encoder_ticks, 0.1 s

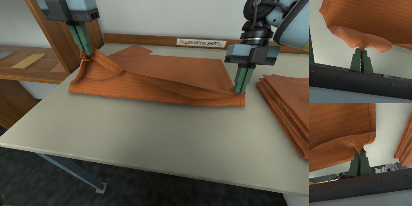R joints 144 23 -103 60 -58 113 -141, 576 -204 904, -42 -1 -91, 1 -100 1, 3. L joints -7 145 57 82 126 -93 37, 560 255 1002, 0 0 -100, 0 -100 0, 4. Torso joints 245. Base. Head 9 46. Camera 243 12 1146, 69 10 -72, 15 -99 0
3688,2313,876,2732,1385,3334,440,3,1967,3701,2696,2983,3487,990,2470,4,245,0,0,2048,2145,2569

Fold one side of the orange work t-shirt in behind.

3690,2312,869,2731,1388,3331,437,0,1966,3701,2696,2983,3486,992,2470,1,245,0,0,2048,2145,2569
